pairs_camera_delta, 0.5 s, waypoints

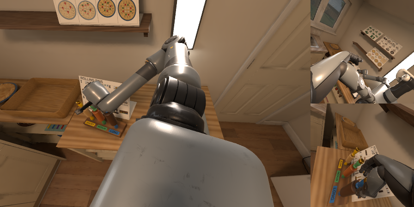R -311 24 618, 0 59 80, -71 -56 42, 44, tips 10 11 123, 26 72 124, 6 71 125, -13 41 67. L -207 253 -184, 55 -50 66, 82 47 -33, 96, tips 17 13 122, 29 -106 123, 6 -107 125, -18 -107 121. Base. Head -71 54. Camera 835, 0 -59 -81

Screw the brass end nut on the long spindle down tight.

R: position x=+1 y=+1 z=-2 rotation rx=+0.2 ry=-0.5 rz=+0.0 grip=-11 thumb thumb_x=+7 thumb_y=+11 thumb_z=+0 index index_x=+0 index_y=+0 index_z=+0 middle middle_x=+0 middle_y=+0 middle_z=+0 ring ring_x=+0 ring_y=+0 ring_z=+0 | L: position x=+4 y=+1 z=-2 rotation rx=+0.0 ry=-0.1 rz=+0.1 thumb thumb_x=+0 thumb_y=+0 thumb_z=+0 | base forward=+0 left=+0 turn_left=+0.0 | head pan=+0.1 tilt=-0.1
